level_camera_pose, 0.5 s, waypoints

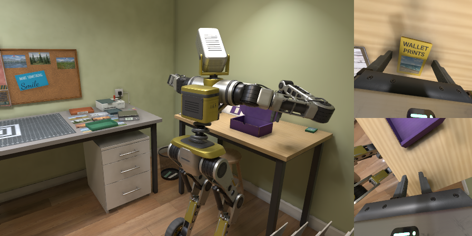R 577 388 1266, -12 98 13, 94 7 34, 30. L 239 516 1721, 0 100 0, 48 0 -87, 104. Base. Camera 531, 0 29 96, 100 -1 0
R644597566488598513594507534030 L560629680500600500548500413104 B500500500

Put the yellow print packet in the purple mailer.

L560629680500600500548500413064
